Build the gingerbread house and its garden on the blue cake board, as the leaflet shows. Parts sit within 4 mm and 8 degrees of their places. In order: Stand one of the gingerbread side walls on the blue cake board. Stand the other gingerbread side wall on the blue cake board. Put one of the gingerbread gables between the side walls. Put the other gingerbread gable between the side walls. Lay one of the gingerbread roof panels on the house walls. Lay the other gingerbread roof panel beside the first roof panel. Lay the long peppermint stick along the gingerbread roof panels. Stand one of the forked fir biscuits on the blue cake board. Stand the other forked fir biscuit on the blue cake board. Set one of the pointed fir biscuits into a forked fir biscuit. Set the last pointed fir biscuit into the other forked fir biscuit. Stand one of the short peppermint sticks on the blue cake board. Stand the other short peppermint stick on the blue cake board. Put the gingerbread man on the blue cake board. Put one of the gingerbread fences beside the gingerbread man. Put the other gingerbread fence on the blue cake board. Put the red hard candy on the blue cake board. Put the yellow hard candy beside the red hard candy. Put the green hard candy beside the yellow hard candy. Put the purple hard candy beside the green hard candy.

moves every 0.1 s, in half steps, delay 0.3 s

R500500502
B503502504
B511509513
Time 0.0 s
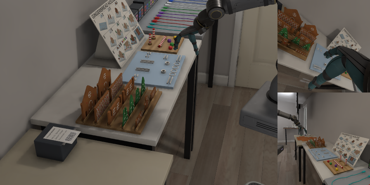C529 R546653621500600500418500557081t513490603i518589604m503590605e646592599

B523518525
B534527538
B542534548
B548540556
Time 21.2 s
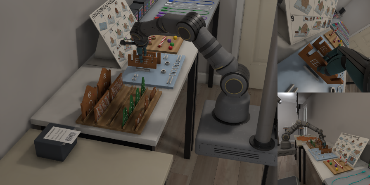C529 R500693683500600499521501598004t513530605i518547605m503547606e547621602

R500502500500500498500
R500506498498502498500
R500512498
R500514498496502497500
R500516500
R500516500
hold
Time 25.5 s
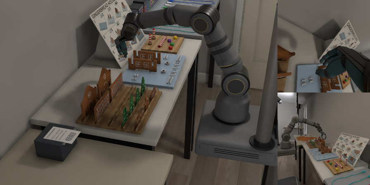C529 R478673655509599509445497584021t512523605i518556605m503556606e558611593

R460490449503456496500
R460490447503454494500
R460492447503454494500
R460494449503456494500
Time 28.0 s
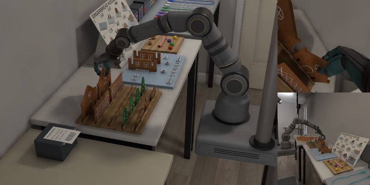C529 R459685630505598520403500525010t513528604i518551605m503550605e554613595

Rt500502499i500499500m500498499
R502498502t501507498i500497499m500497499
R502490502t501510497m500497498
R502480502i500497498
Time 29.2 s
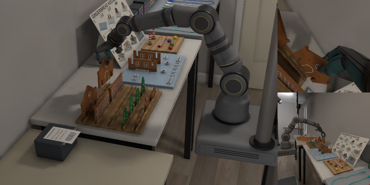C529 R462671636505598520403500525004t513531604i517548605m504546606e557611596

R554482616
R555488619500498500500
R554492616
R552496612502498498500
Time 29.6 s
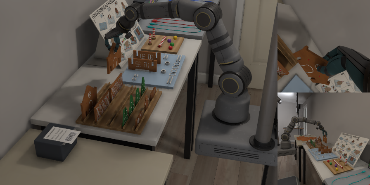C529 R470665654505598520403500524004t513531604i517548605m504546606e562611602

R548498603
R544498590500498500500
R538500579500498500500
R533502572
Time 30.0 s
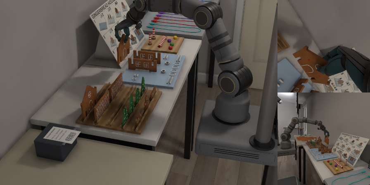C529 R480664675505598520403500522004t513531604i517548605m504546606e563613610

R530508566
R529512559
R521516542500498500500
R510518524
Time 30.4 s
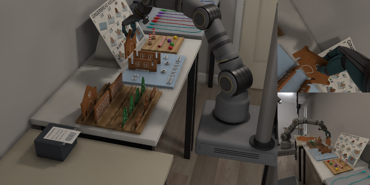C529 R487664689505598520402500521004t513531604i517548605m504546606e563617617

R503514509
hold
hold
hold
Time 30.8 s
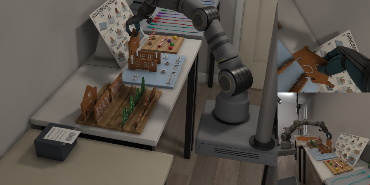C529 R490667696505598520402500520004t513531604i517548605m504546606e563620623

hold
hold
R498498498
hold
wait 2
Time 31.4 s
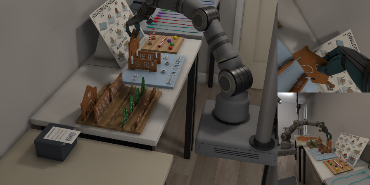C529 R490667696505598520402500520004t513531604i517548605m504546606e563621623

R500502500500498500500
R500506498500494498500
R502518498500490498500
R502530498501490496500
R502542500500492498500
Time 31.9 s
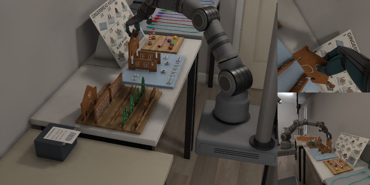C529 R490667696505598520402500520004t513531604i517548605m504546606e563621623

R500546500
R500540500
R500532500
R500530500
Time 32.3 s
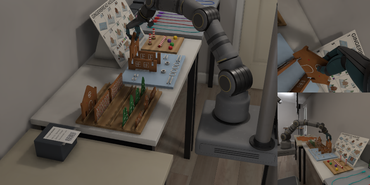C529 R490672695505598521401502515004t513531604i517548605m504546606e563621624

R500536500
R500536500
R500532500
hold
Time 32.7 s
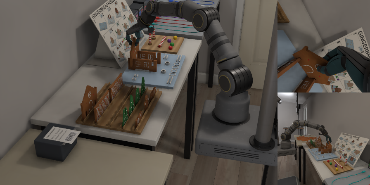C529 R490679695505598521401502514004t513530604i517548605m504546606e564622625

R500508500t499508498i500496499m500497499
hold
hold
hold
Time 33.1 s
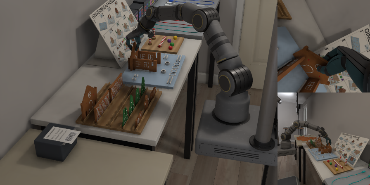C529 R490684695505598521401502514004t513530604i517548605m504546606e563623626

Rt499505498i500497499m500497499
Rt500502500i500499500m500499500
Rt500499500i500501500m500501500
Rt500499500i500501500
Rt500498500i500502500m500502500
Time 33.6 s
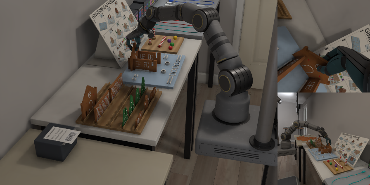C529 R490684695505598521401502514004t513531605i517548605m503547606e563623626

Rt500498500i500503500m500503500
Rt500496500i500505500m500506500
Ri500503500
hold
Rm500500499
R500498500i500501500m500501499
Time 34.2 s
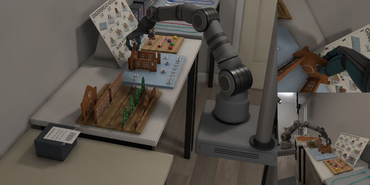C529 R490685695505598521401502514011t512527605i517552605m503551606e563623626

R500490500t500497500i500503500m500503500
R500476500m500503500
R498456500
R499440496
R491436480
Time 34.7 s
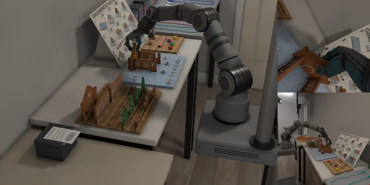C529 R490684695505598521401502514017t512525605i517554605m503555605e563623626

R483442459498502500500
R468460426496502501500
R458474400494504501500
R451484380493504503500
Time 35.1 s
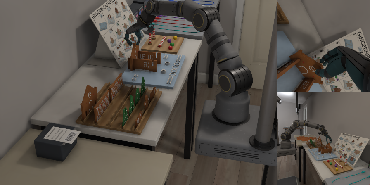C529 R490675695505598521401502514021t512522605i517556606m503556605e564621624

R448490376491504503500
R448494374491504503500
R450494376492504501500
R450494376492504501500
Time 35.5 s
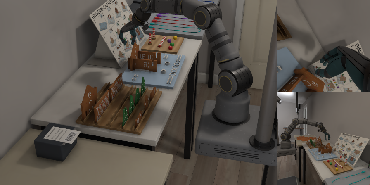C529 R483670679504598518401501516022t512522605i517556606m503556605e564615615

R450494376491504503500
R448496376491504503500
R448496376493504503500
R448498376494504501500
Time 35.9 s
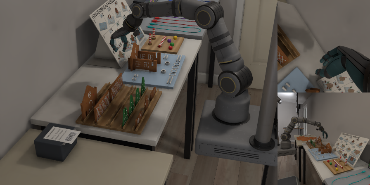C529 R474669657504599513402501519022t512522605i517556606m503556605e564611606

R450498376493504503500
R449498378491504503500
R452498385491504503500
R456500397
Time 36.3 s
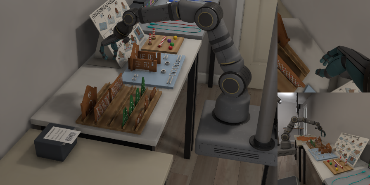C529 R465668635502600509402500521022t512522605i517556606m503556605e562610599

R462502409494502501500
R465502415496502501500
R467504419493502503500
R466508421495502503500
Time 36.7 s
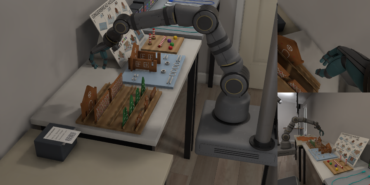C529 R457668614501600505403500523022t512522605i517556606m503556605e558611593

R471512430496502501500
R478516448496502501500
R488518472
R495514491
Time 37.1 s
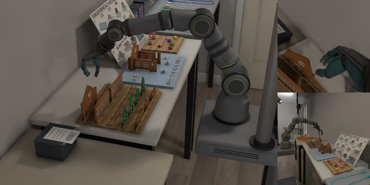C529 R450669599500600502403500525022t512522605i517556606m503556605e554613589

hold
hold
hold
hold
